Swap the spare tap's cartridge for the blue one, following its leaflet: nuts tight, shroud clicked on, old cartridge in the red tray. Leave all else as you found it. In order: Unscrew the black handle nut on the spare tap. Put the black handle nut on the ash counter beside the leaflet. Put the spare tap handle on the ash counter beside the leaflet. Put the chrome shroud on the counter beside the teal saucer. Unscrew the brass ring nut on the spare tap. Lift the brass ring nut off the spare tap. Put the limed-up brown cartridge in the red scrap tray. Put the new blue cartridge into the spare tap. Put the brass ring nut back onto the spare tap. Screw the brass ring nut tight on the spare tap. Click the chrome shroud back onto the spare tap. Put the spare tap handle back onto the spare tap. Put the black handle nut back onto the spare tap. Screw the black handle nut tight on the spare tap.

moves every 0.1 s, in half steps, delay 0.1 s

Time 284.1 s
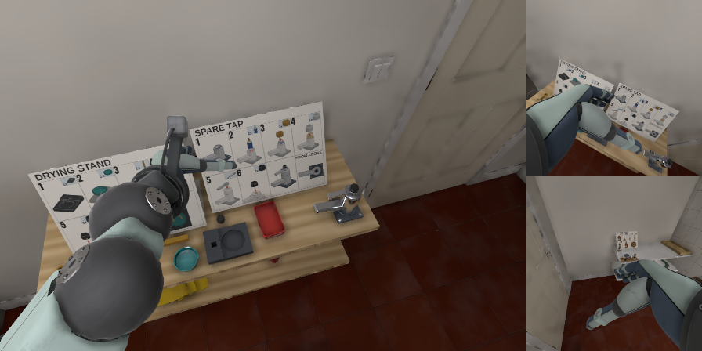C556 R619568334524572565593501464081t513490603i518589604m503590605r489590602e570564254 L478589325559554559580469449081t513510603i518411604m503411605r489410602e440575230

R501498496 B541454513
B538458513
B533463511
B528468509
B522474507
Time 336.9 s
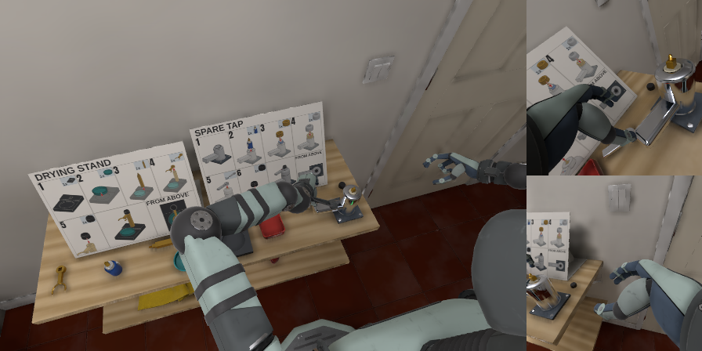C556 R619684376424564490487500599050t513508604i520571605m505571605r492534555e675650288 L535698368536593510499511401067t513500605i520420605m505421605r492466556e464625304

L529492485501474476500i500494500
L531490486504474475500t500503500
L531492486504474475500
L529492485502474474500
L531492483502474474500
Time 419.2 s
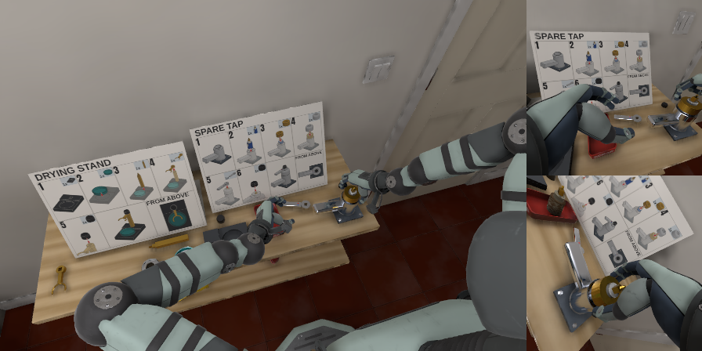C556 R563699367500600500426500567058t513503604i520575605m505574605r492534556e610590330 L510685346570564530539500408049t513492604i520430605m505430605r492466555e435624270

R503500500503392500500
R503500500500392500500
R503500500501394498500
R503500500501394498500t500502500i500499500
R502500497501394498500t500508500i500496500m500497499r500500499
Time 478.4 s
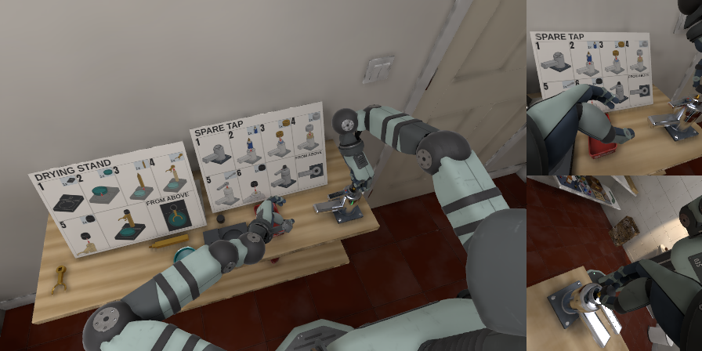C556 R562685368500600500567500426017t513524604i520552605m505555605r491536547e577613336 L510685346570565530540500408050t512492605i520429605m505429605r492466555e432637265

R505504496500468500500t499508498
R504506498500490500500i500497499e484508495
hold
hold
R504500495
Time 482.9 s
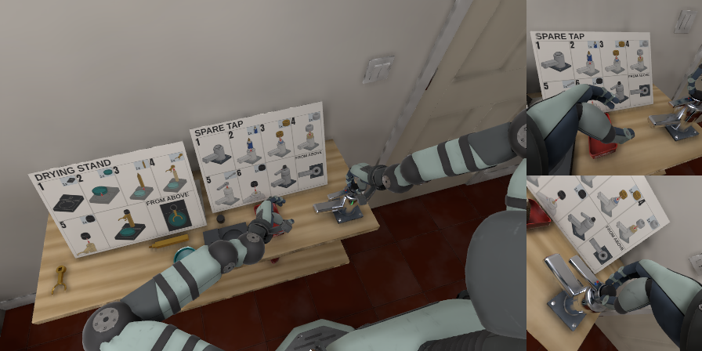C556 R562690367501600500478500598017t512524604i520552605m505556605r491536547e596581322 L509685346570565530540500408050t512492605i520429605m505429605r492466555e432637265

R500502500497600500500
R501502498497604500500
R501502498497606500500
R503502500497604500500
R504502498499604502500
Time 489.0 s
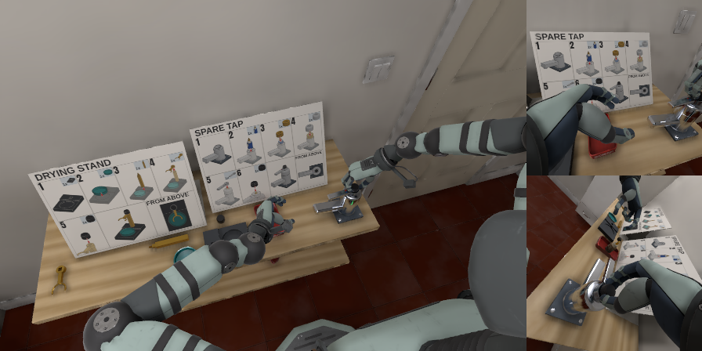C556 R563690367500600499402501517017t512525604i520554605m506556605r491536547e617589328 L510684346570565530540500408050t512492605i520429605m505429605r492466555e432637265

R498496499500608500500
R501496498500602500500
R501498498499594502500e448486492
R501498498499590502500e437496496
R502496497499590502500
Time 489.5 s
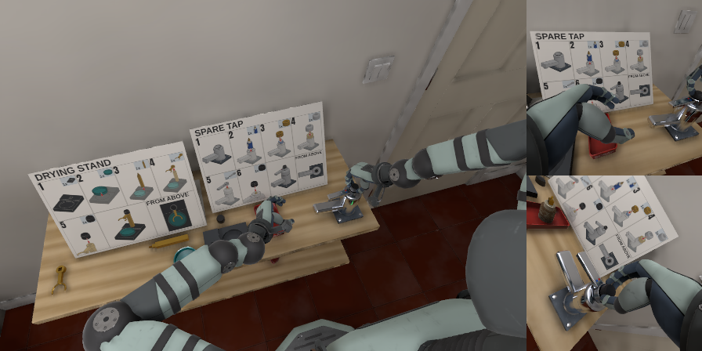C556 R562690367500600499458501591017t512525604i520554605m506556605r491536547e604582324 L509685346570565530540500408050t512492605i520429605m505429605r492466555e432638265

R502498497500592500500t503512497i499494499
R502500497498600499500
R504498495498606499500
R505500496499608502500
R505500496499610502500
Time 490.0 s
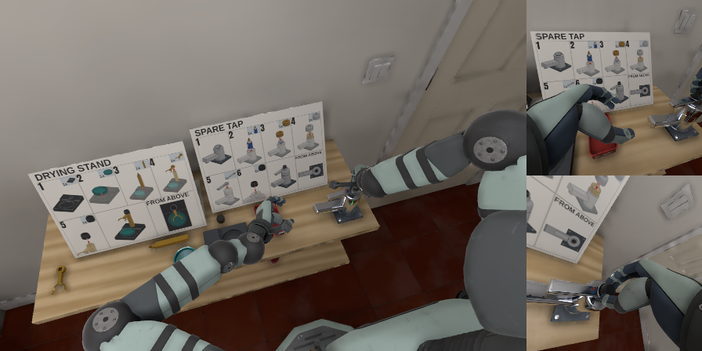C556 R562690367500600500547500588017t514525604i520555606m506556605r491536547e577586320 L509685346570565530540500408050t512492605i520429605m505429605r492466555e432637265

R505500496497610500500
R505500496498606499500
R506500495498590499500
R506500495497570500500t499512496i499493498m499493498
R506500495499538502500
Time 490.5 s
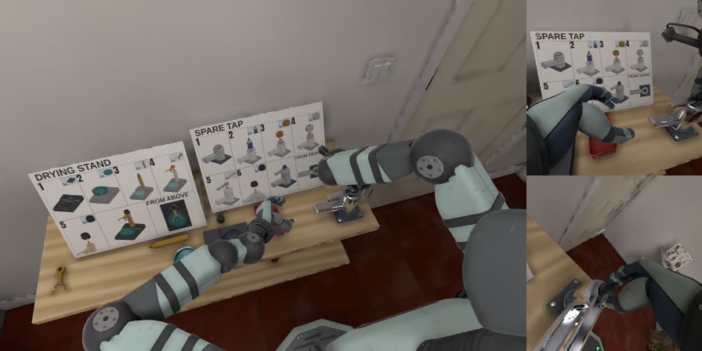C556 R562690367500600500599500513017t515524604i520554606m506555605r491536547e567600324 L509685346570565530540500408050t512492605i520429605m505429605r492466555e432637265

R506500495500512500500
hold
hold
R504500495499494502500t499511497i499496499m500496499
R504500495499488502500t499504499i500499499m500499499
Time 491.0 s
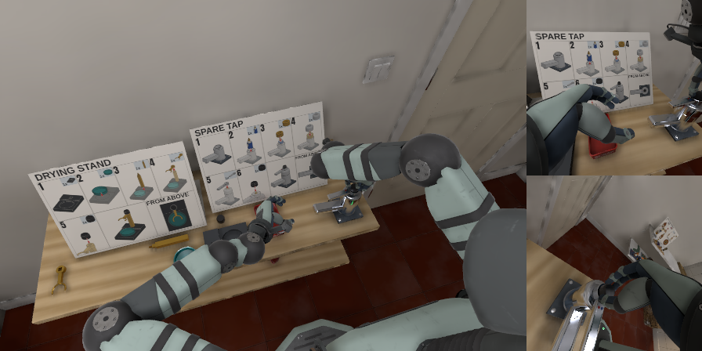C556 R562690367500600501600500502017t515523604i520553605m505554605r491536547e567600325 L509685346570565530540500408050t512492605i520429605m505429605r492466555e432637265

R505498494500466500500t500499500i500501500m500500499
R505498494500442500500m500501500
R504498495500416500500t499499500
R501498498500398500500i500501500m500502501
R501498498500392500500t499497500i500502500m500503500
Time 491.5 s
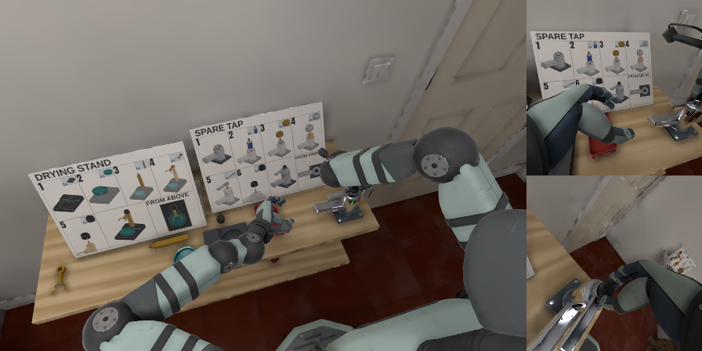C556 R563690367501600500586500551022t515521605i521556606m505555605r491536547e573590321 L509685346570565531540500408050t512492605i520429605m505429605r492466555e432638265

R501500498502392501500t499494500i500508499m500507500r500499502e558458497
R500500497502392501500t498494500i499509499m500507500r500499504
R501498498502396501500r500499504
R503496500502402501500i499502500r500499505
R503498500502408501500i500499500r500499504e582488505
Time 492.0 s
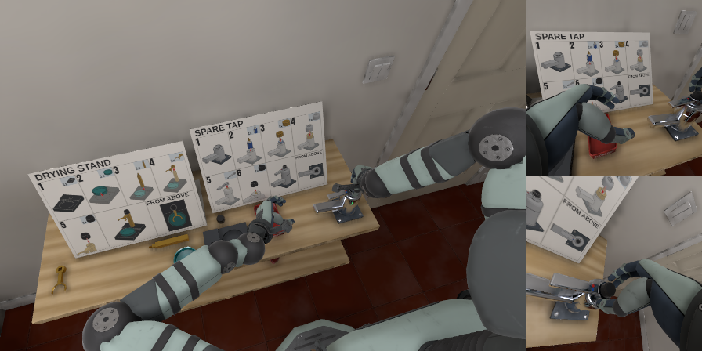C556 R562690367501600499502501600036t513515605i520565605m505563605r491534551e594581322 L509685346570565530540500408050t512492605i520429605m505429605r492466555e432637265

R503498500503412500500r500500503
R503496500503412500500
R504498501500410500500r500500501
R503500502500400500500
R503500502503394500500
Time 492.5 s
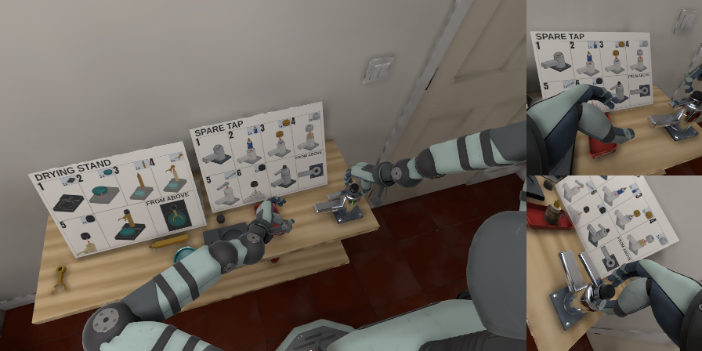C556 R563690367501600499425501567036t513515605i520564605m505563605r491534555e615585325 L510684346570565531540500408050t512492605i520429605m505429605r492466555e432637265

R503500500503394500500
R501498498501394498500
R501500498501392498500
R501500498501392498500
R502500497501394498500
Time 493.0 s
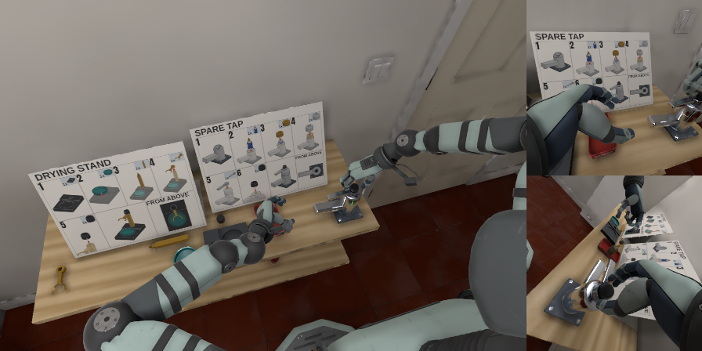C556 R563690367500600500404501471036t513515605i520564605m505563605r491534555e612595333 L510685346570565531540500408050t512492605i520429605m505429605r492466555e432637265

R502500497501394498500i500499500
R502500497501392498500
R502500497501392498500
R502500497501394498500
R504500495501394498500t499503500i500499500m500498500
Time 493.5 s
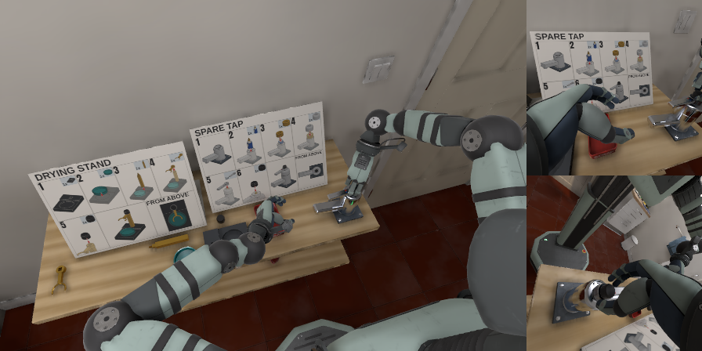C556 R563690368500600501476501403036t513515605i520563605m505563605r491534555e594608339 L510685346570565530540500408050t512492605i520429605m505429605r492466555e432637265

R502500494501396498500t499506500i500495500m500494500
R501500496501400498500t500509500i500492500m500491500
R502500497501416498500i500490500m500495500
R502498497500438497500i500496500m500495500
R502498497498464499500t499499500i500496500m500496500
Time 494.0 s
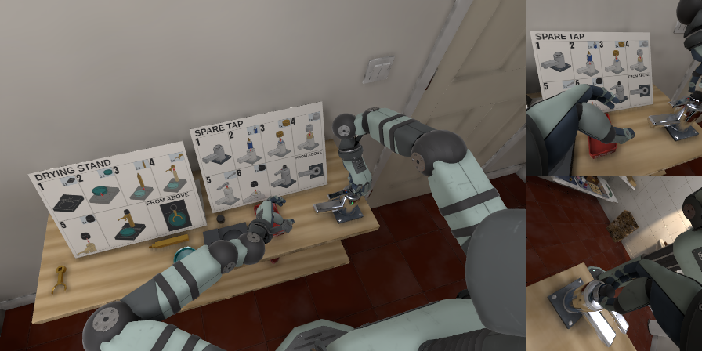C556 R562690368500600500561500420021t513521605i520554605m505556605r491534555e574612335 L509685346570565531540500408050t512492605i520429605m505429605r492466555e432637265

R504500495500494500500t499504499i499500500m500498499
R505500496502528501500t500510497i499497499m500497498r500500498
R504500498502560501500t500512497
R504500498499588502500t501511497m500497499r500500497
R504498498499604502500t502511497i500496499m500496499
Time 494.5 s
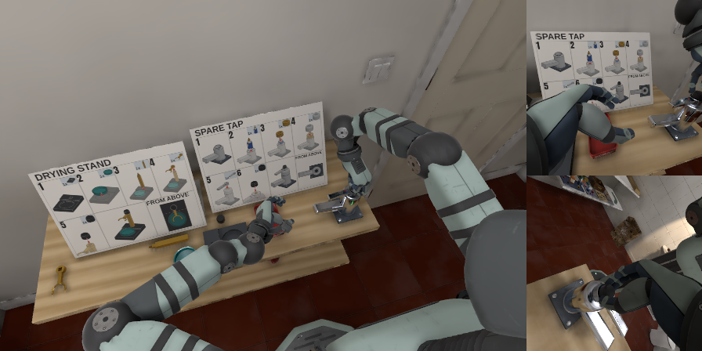C556 R562690368500600501542501409019t512523604i520554605m505555605r491534553e583611338 L509685346570565530540500408050t512492605i520429605m505429605r492466555e432637265

R505498496499608502500t502512497i499495499m500494498r500500498
R504498495499608502500t503512497r500500498
R502498497499610502500r500500498
R502498497499610502500t503514496i499494498m499492497r500501498
R502498497499610502500r500501498e570456478
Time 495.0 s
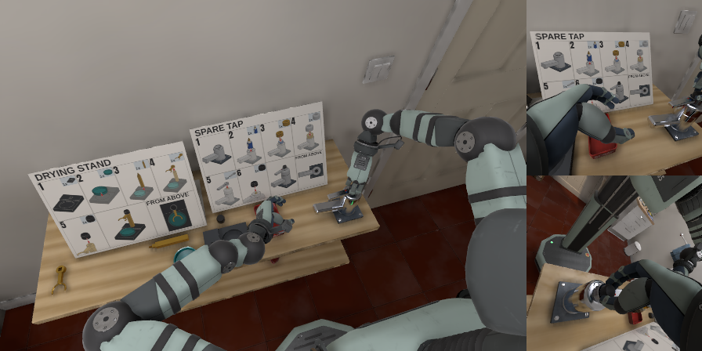C556 R562690367500600500445500417018t512524604i520554605m506555605r491534550e603602337 L510685346570565530540500408050t512492605i520429605m505429605r492466555e432637265

R501498498499608502500
R501496498499608502500r500501498
R501496498499610502500
R501496498499610502500
R501496498500608500500
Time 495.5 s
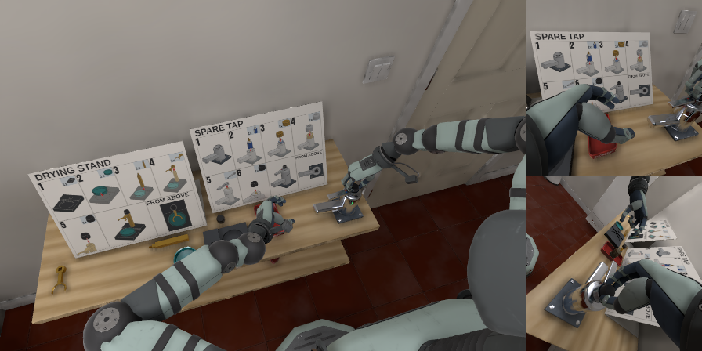C556 R562690367500600499400500505017t513524604i520554605m505554605r491536547e617590329 L510685346570565530540500408050t512492605i520429605m505429605r492466555e432637265

R502496497500608500500
R502496497499608502500
R502498497499604502500e447478489
R501498496500598500500t502512497i499492498r500501499e450496502
R501498496498594499500e431504504
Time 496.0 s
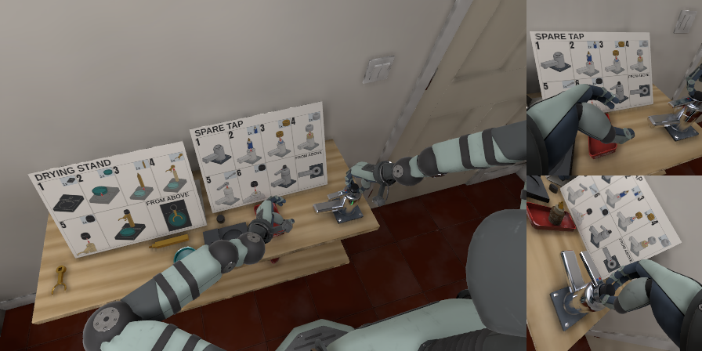C556 R563690367500600499451501587017t513525604i520555605m505555605r491536547e608583324 L509684346570565530540500408050t512492605i520429605m505429605r492466555e432637265

R502498497498592499500
R502500497498596499500
R501500496498602499500
R504500495498608499500
R505500496500610500500
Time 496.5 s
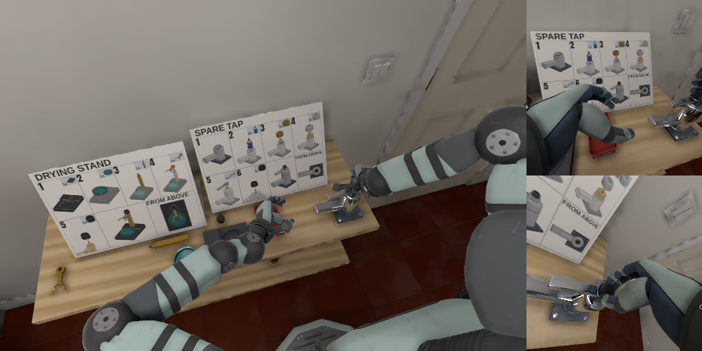C556 R563690367500600500540500592017t514525604i520555605m505554605r491537546e581587322 L509685346570565531540500408050t512492605i520429605m505429605r492466555e432637265

R505500496500608500500
R505500496497608500500
R505500496497598500500t499513496m500494498
R505500496500580500500
R505500496500550500500e473532502
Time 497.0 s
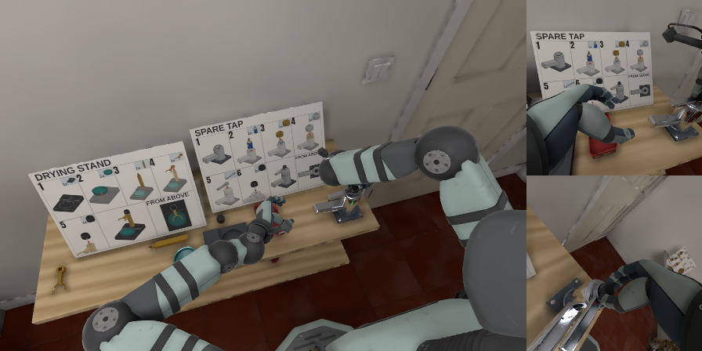C556 R562690367500600500598500518017t515523605i520554605m505553605r491537546e569600326 L509685346570565530540500408050t512492605i520429605m505429605r492466555e432637265

R506500495499520502500
hold
hold
R504500495498494499500t500510498i499496499m500497499
R504500495498488499500t500503500i500499500m500499500
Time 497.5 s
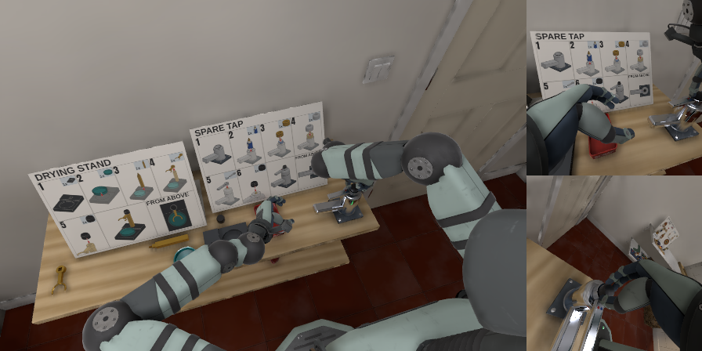C556 R562690367500600500600500502017t514523605i520553605m505553605r491537546e567601325 L509685346570565530540500408050t512492605i520429605m505429605r492466555e432637265

R504500495500466500500t500499500i500501500m500501500
R501500496500442500500
R501498496500416500500t499499500i500501500m500501500
R500498497502398501500i500501500m500502500
R498498499502394501500t499497500i500503500m500504500
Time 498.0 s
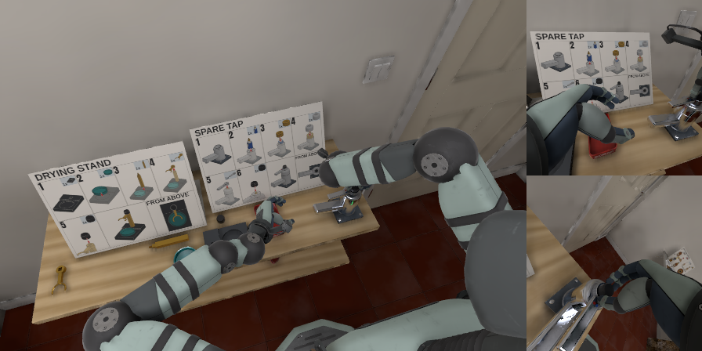C556 R563690367501600500586499551021t515521605i520556605m505554605r491537546e573591322 L510685346570565531540500408050t512492605i520429605m505429605r492466555e432638265

R498498499502392501500t499494499i500507499m500508500r500499503
R500498497502394501500i499508499m500509500r500498505
R501498498502394501500i499506500r500498506
R503498500502396501500t499499500i500502500m500503500r500499505e597482512
R504498501503398500500r500499504e579484503
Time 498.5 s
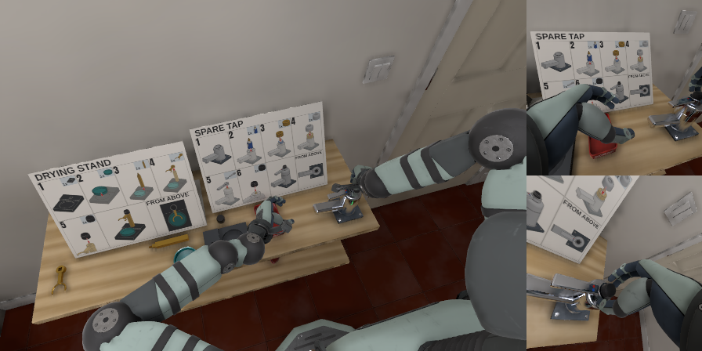C556 R562690367500600499501501600037t514515604i520565605m505564605r491534552e593581321 L509685346570565530540500408050t512492605i520429605m505429605r492466555e432637265

R504498501503402500500i500499500m500499500e569496506
R503496500502406501500
R502498501502402501500
R503500502501398498500
R506500502501394498500
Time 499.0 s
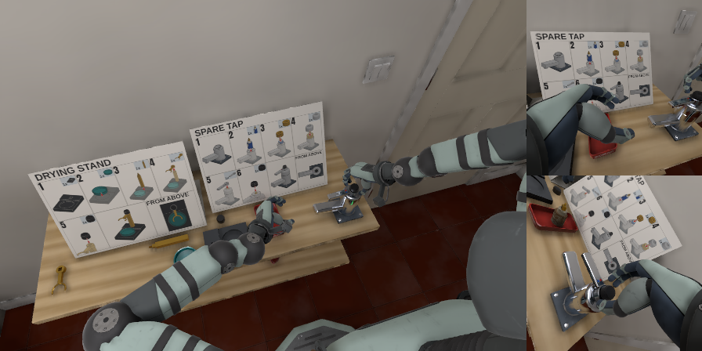C556 R562690367501600500421500561036t513515604i520564605m505563605r491534555e612585325 L510685346570565531540500408050t512492605i520429605m505429605r492466555e432637265

R504500501500392500500
R503500500502392501500
R501500498503392500500
R501500498501392498500
R501500498501394498500i500501500
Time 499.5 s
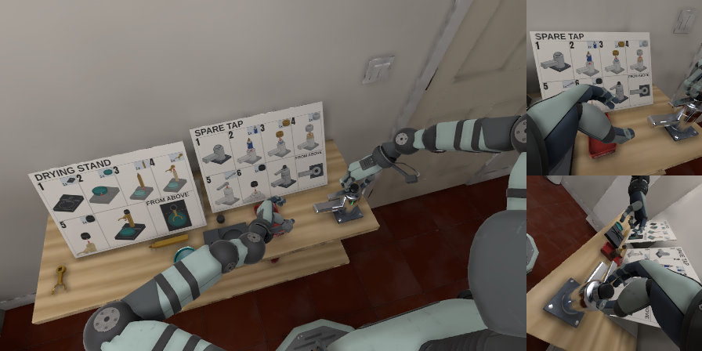C556 R562690367500600500407500463036t513515604i520564605m505563605r491534555e609596334 L510685346570565530540500408050t512492605i520429605m505429605r492466555e432637265

R502500497501394498500i500499500
R502500497501394498500
R502500497501392498500
R504500495501394498500i500501500
R502500497501396498500t500504500i500497500m500497500
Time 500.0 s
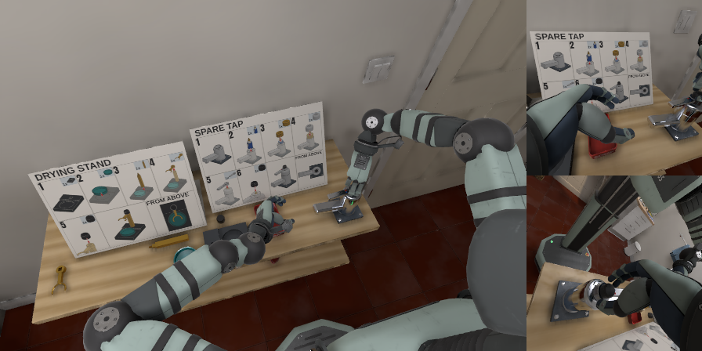C556 R562690368499600500483500401035t513515604i520563605m505563605r491534555e593610340 L510685346570565530540500408050t512492605i520429605m505429605r492466555e432637265

R502500497501394498500t500507500i500494500m500493500
R501500496501404498500t500510500i500490500m500491500
R501498496501424498500t500501500i500499500m501500500e435508480
R504498495501448498500t500506499i500498500m500498500
R504500495500474500500t500511497i499496499m500495498r500500498
